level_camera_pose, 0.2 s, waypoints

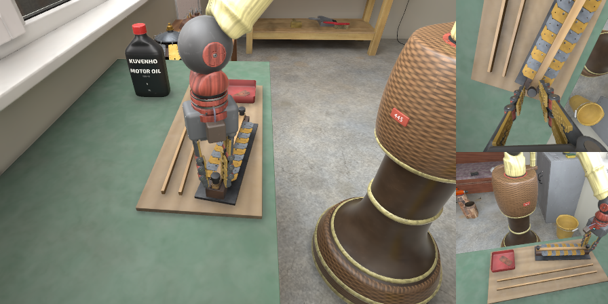R -36 425 419, 0 100 0, 96 0 27, 33. Camera 504, -1 65 76, 100 2 0
R491606355500600500596500527033

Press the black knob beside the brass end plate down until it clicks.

R491605355500600500596500527033
